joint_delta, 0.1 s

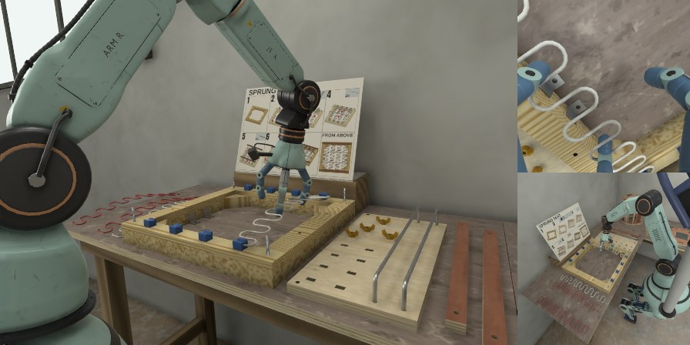R joints 14 20 101 18 54 -54, 452 -67 72, -2 21 -98, 88 46 8, 105, tips 0 -66 146, 46 27 147, -53 33 146. Torso joints 152. Base. Camera -200 -458 283, 81 56 -18, 56 -83 -4

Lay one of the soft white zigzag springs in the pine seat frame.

R500500500500499500487t500505500i504502500m502495500 B500500500
